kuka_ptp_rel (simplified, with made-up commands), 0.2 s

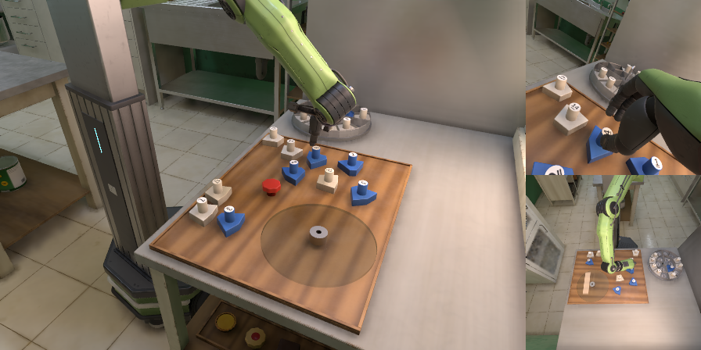R joints -56 70 46 75 55, 140 -584 108, 13 27 -95, 87 43 25, 28, tips 15 25 124, 24 68 125, 7 69 125, -10 40 66. Torso joints 796. Base. Camera -608 -1048 568, 63 54 -56, 65 -76 -1

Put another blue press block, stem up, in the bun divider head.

PTP_REL {A1 -0.07, A2 -0.06, A3 -0.10, A4 0.28, A5 -0.13}
GRIP(28.1)
SET_base({forward 0.0, left 0.0, turn_left 2.44})
